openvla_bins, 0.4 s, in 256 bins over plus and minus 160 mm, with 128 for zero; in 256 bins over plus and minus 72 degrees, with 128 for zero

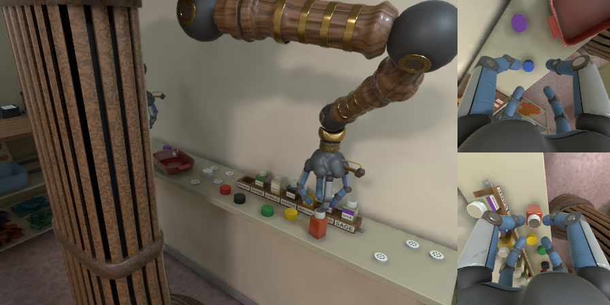R 303 156 1016, -1 92 39, -99 -6 10, 55, tips 0 -37 179, 38 0 179, 0 37 178, -38 0 178. L -446 -151 1638, 0 92 39, 77 25 -59, 75, tips 0 47 179, 47 0 179, 0 -47 179, -47 0 179. Base. Camera 1531, 1 -92 -39

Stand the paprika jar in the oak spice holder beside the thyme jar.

129 151 135 128 120 125 56 128 132 128 123 128 128 128 124 128 132 128 128 128 128 128 128 128 128 98 128 128 128 128 128 128 128 128 128 128 128 128 128 128 128
